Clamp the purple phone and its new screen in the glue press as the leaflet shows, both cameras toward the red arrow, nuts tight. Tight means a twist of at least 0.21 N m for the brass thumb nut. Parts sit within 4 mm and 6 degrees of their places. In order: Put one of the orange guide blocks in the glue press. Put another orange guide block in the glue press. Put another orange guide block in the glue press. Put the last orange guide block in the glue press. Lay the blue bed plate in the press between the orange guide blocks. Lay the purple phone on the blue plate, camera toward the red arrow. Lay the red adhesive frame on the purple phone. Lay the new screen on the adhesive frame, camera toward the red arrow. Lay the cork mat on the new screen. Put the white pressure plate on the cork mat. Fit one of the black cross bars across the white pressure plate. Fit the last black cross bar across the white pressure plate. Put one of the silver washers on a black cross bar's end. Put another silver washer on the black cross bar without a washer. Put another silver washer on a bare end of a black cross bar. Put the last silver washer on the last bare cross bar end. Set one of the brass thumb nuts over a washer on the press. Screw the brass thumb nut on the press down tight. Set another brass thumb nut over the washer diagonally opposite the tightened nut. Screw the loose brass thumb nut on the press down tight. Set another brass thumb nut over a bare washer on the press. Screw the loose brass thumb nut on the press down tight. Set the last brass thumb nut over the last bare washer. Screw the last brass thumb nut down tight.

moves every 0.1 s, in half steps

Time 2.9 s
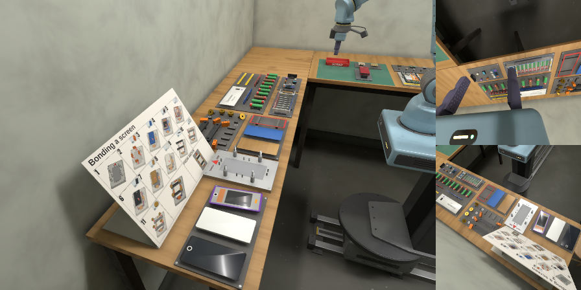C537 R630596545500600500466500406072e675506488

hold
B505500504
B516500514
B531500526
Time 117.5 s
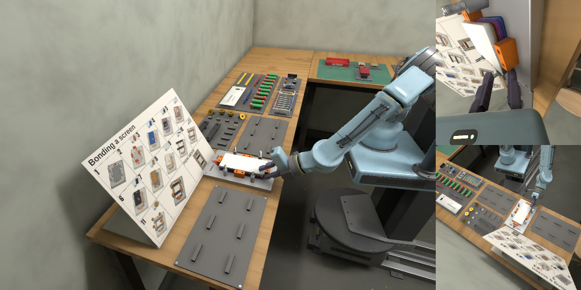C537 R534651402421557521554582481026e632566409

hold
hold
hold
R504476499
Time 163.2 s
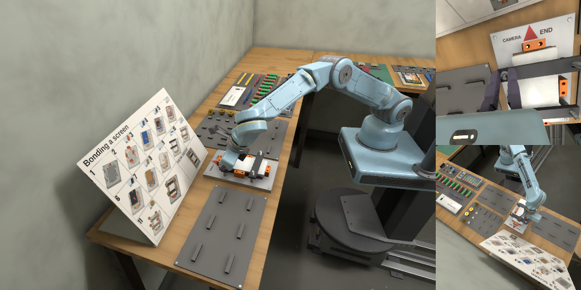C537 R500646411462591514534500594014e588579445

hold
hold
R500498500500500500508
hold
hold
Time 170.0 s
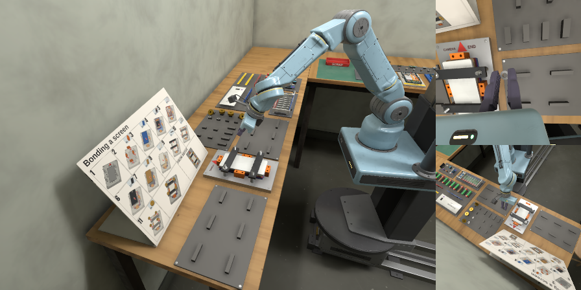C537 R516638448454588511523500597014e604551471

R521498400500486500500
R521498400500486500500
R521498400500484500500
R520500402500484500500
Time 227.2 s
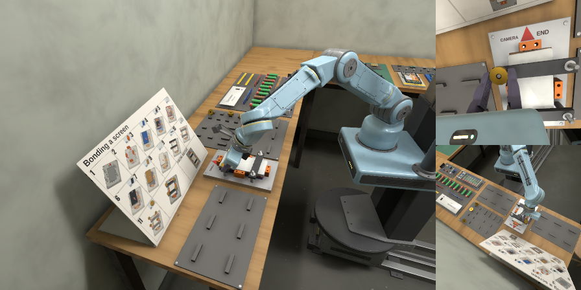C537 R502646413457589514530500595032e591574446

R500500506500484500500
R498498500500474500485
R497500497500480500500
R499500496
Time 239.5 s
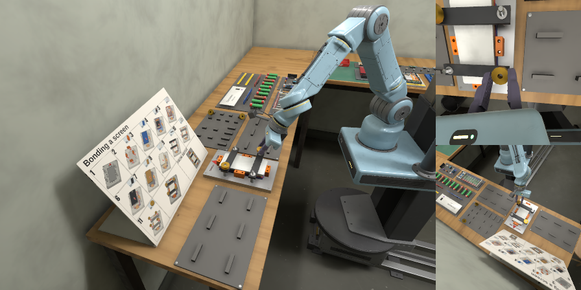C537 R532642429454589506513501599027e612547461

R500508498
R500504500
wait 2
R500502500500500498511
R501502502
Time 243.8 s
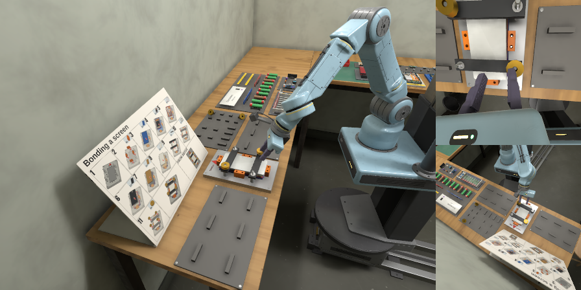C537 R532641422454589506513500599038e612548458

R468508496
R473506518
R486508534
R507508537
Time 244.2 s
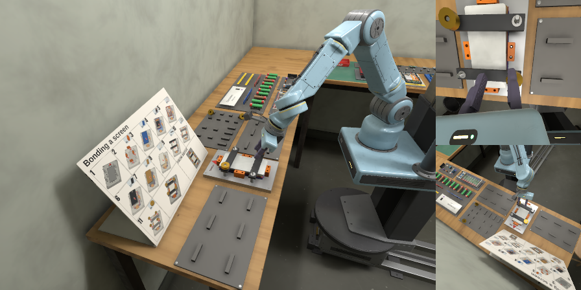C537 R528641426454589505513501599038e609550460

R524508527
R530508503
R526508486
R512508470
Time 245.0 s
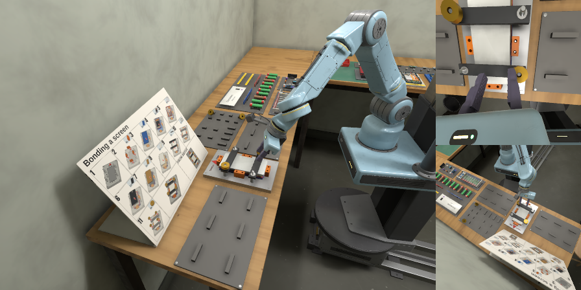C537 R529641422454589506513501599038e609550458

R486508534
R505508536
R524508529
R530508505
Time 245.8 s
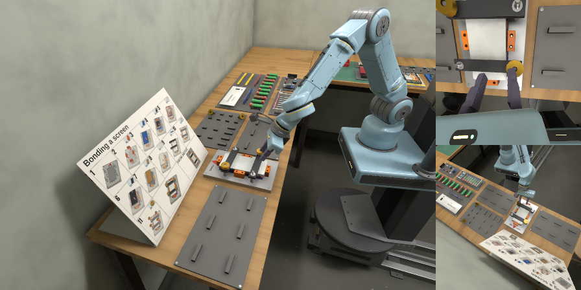C537 R532641423454589506513500599038e611548458

R468508496
R475508517
R488508530
R496508526
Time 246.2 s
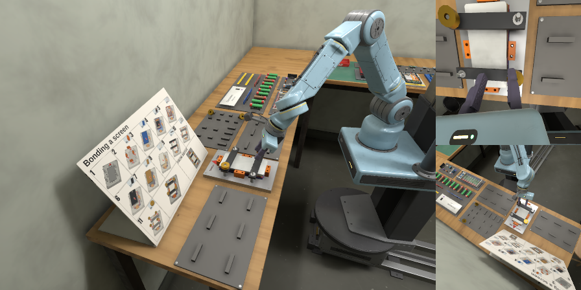C537 R529642425454589505513501599038e609550460

hold
R499508506
hold
R500508508
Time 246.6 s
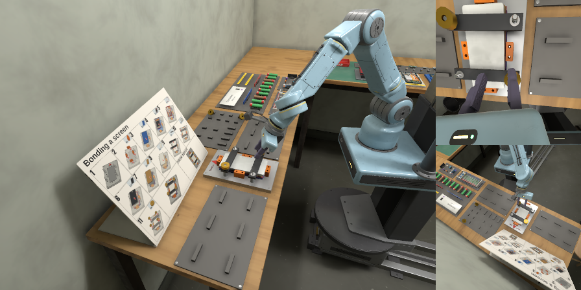C537 R529642426454589505513501599038e609550460

R510508517
R521508524503502497500
R527508509
R523508489
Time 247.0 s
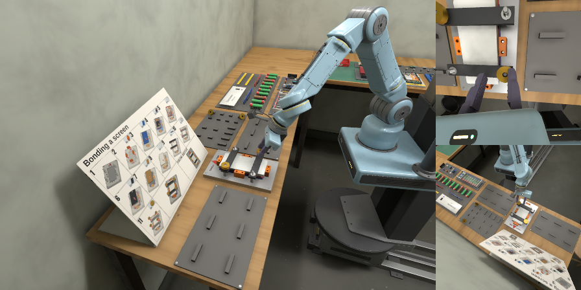C537 R532642428455589506514500599038e611548461

R511508472
R494508466
R477508478
R468508494
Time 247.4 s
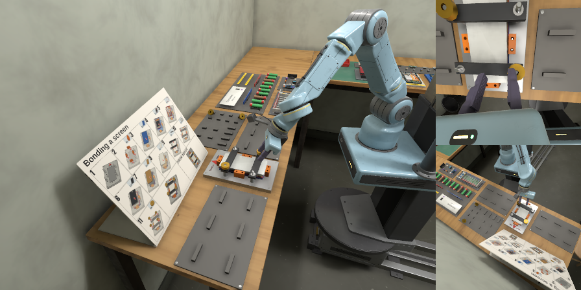C537 R531642423455589507514499599038e610549458

R473508516
R486508532
R506508534
R524508527
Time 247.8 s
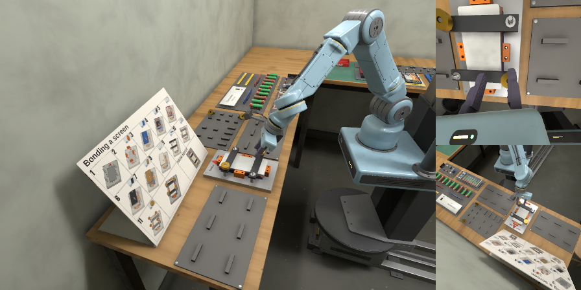C537 R529642428455589506514500599038e609550461

R532506506
R529508484
R512508470
R492508465
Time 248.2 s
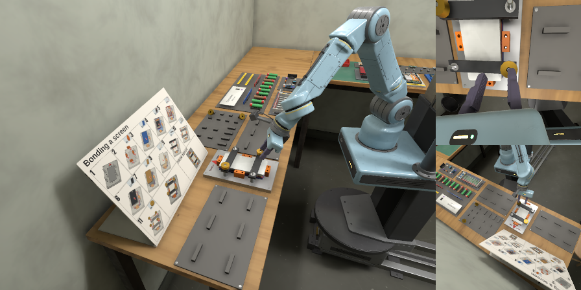C537 R533642426455589507514500599038e612548460

R475508477
R468508494
R475508517
R484508533
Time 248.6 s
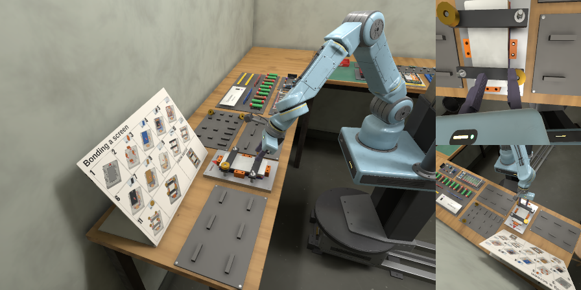C537 R529642424455589506513500599038e608550459

R503508538
R521508530
R529508509
R528508488
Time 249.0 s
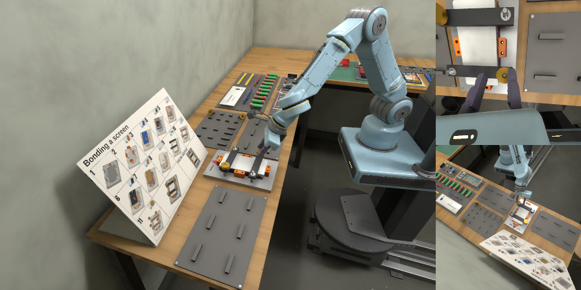C537 R532642428454589506514500599038e611548461

R514506470
R497506462
R478508474
R467508494
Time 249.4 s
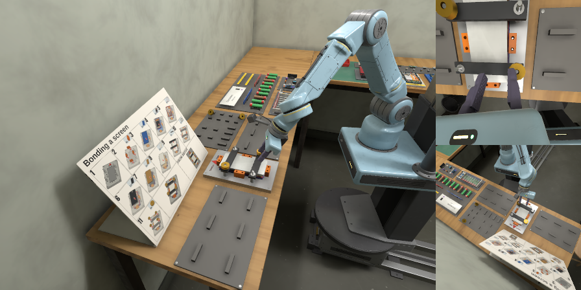C537 R531642423455589507514499599038e610550458

R471506518
R484508533
R504506534
R518506525
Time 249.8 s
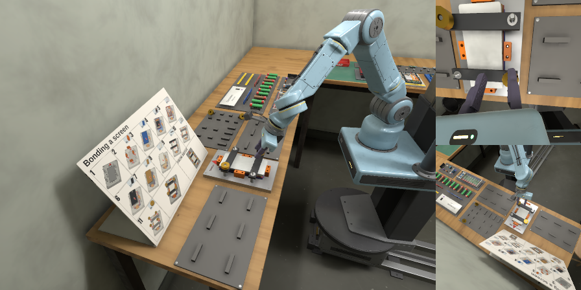C537 R529642427455589506513500599038e609550461

R517506516
hold
R505506505
hold
R500500500500500500500
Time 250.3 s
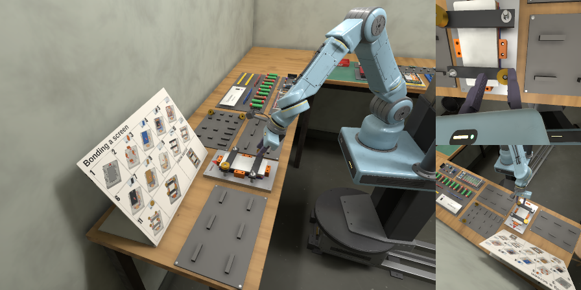C537 R531642428455589506513500599038e610548462

R503498503
R506498508500500498500
R511498513
R511502513
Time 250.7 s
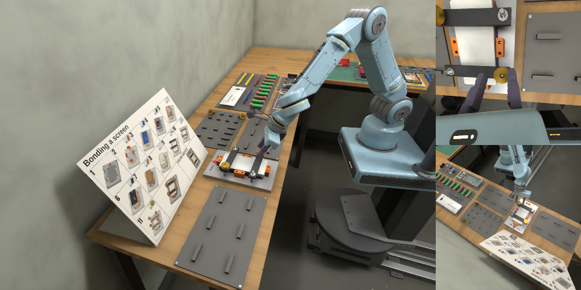C537 R532642430456589506513500599038e611547463

R508514508
R501526502500500500485
R499520496
R500506494
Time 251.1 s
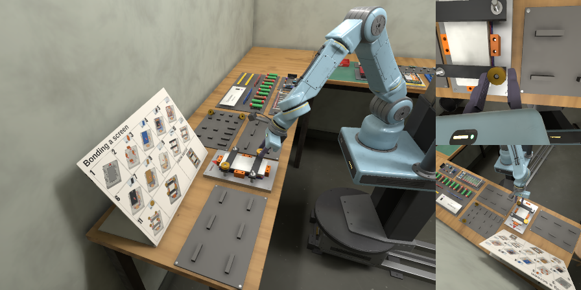C537 R533645430455589506513500599030e610548462

hold
R501500502500502500500
R501500502500510500500
R503500503502520500493
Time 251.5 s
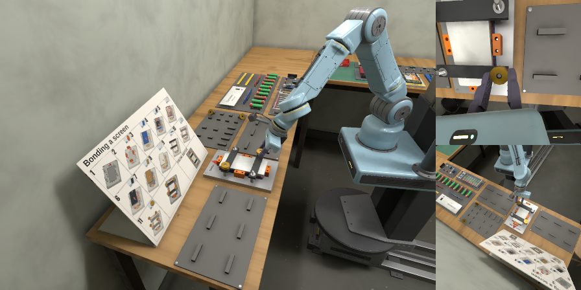C537 R533645429455589507516500599028e610548461

R503500503502524500504
R501500504500524500500
R501500504500526500500
R501500504500526500500
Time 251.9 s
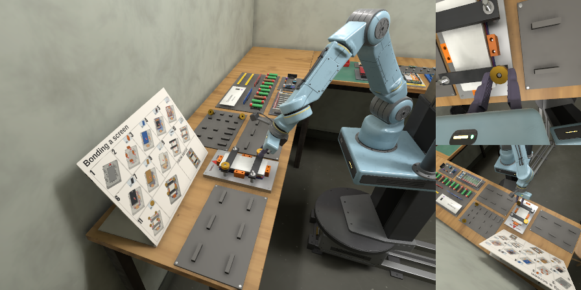C537 R534645429457589514532500595027e611549457

R501500504500518500500
hold
hold
R500500500500500500500
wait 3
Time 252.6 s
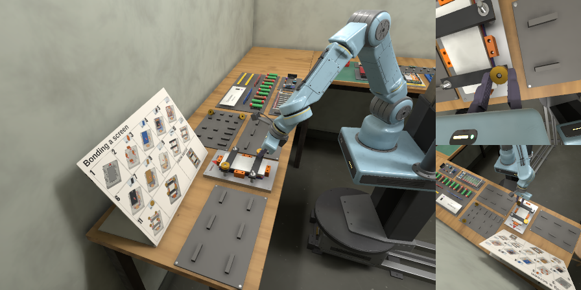C537 R534645429458589517537500593028e611549456

R500500502500500500510
hold
hold
R500500498
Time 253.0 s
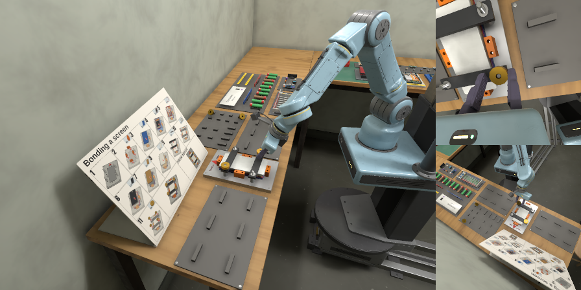C537 R534645429458589517537500593038e611549456

R500500500500502500500
R500498506500504500500
R502488509
R501462504502502500500
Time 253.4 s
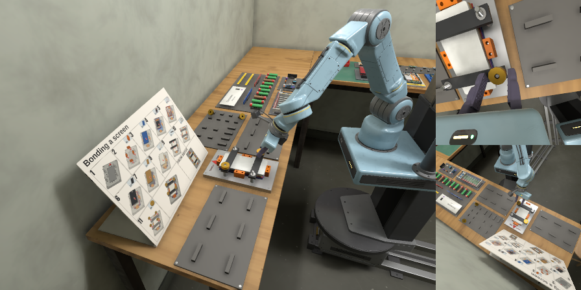C537 R534643431459589518539500592038e611549456

R500444506500510498503
R499450522493532494500
R494466542490556491500
R493486554486576488500
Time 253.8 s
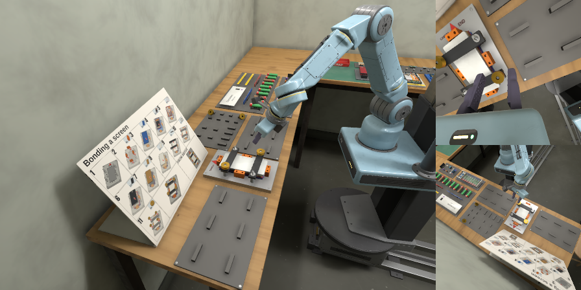C537 R533634437470592524566502576041e613547459

R494500558483586487500
R493504562482590489500
R494502558482590491500
R494500556481590495500
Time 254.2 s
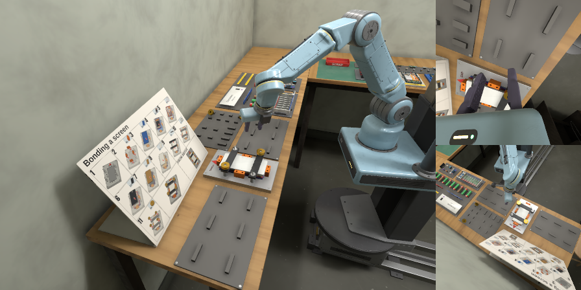C537 R532634450494597522599502516041e607551462

R492500558480588499500
R490500557479588503500
R488502557480590507500
R488500557483590512500
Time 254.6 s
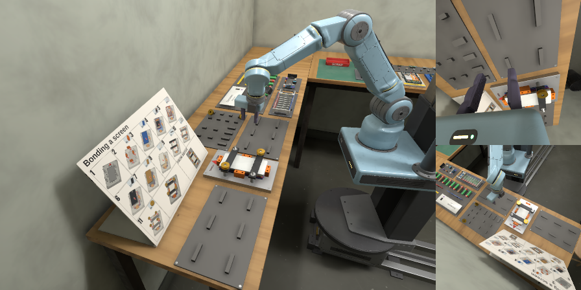C537 R530634463501600508586503449041e604552469

R486500556484590515500
R486502558485590517500
R485506560489590518500
R485508560493590521500
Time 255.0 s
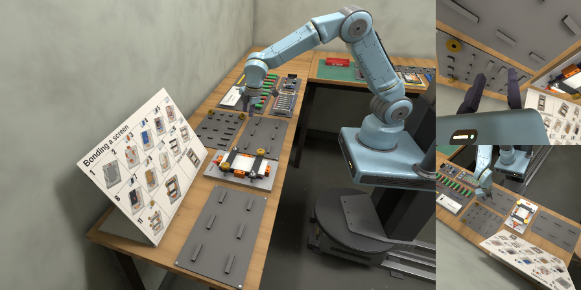C537 R527635476491600501533504406041e606550474

R483512562495590521500
R485516562499590522500
R484522564505588522500e494508466
R486528565507590522500e483520451
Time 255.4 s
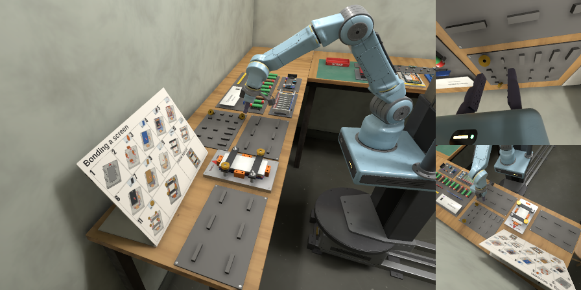C537 R523639490477597513465504406041e606550470

R486532565509588521500
R489536561510582519500
R492534548509566515500
R496524526504534507500
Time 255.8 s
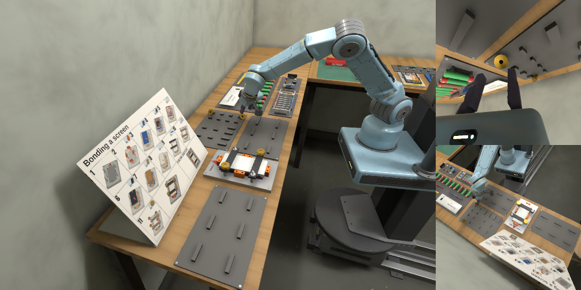C537 R521646501477593530423502436041e600558459

R498512508501510502500
hold
hold
hold
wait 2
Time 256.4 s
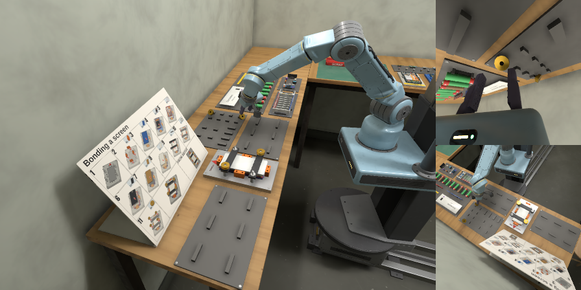C537 R521647502478592532420502440041e599559458

R493520504500500500495
R485540509
R485540511
R492526508
